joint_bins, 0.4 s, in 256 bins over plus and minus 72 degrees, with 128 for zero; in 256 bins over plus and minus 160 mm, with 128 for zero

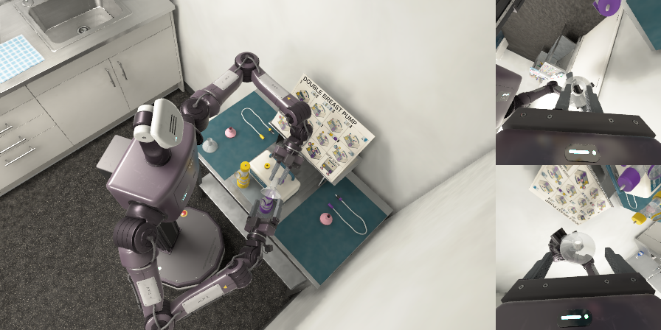R joints 29 41 -46 113 -35 23 1, 416 72 382, 0 100 -1, -71 0 -71, 102. L joints 85 75 -82 110 -61 49 58, 418 169 392, -15 -82 -56, 96 0 -26, 27. Torso joints 927. Base. Camera 396 -375 1553, -8 44 -90, 95 31 7

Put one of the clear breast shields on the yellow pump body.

128 127 127 128 128 127 128 236 128 128 128 128 128 128 128 59 128 128 128 128
